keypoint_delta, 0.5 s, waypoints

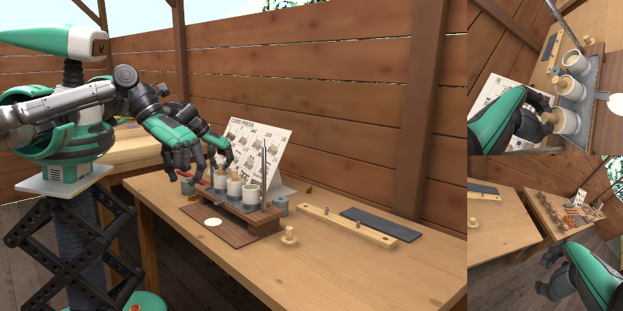R -111 242 669, 0 100 0, 93 0 -36, 31, tips 15 23 124, 24 70 126, 6 70 125, -10 40 66, -22 39 60. L -57 388 1176, 3 98 18, -100 1 10, 14, tips 15 -31 124, 24 -60 125, 6 -59 125, -10 -43 56, -22 -42 51. Base. Camera 553, -1 28 96, 100 3 0

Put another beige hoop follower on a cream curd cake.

R500500500t500499500i500500500m500500500r500500500l500500500 L499500501496499500505499499t500502500i500497500m500497500r500500500l500500500 B500500500
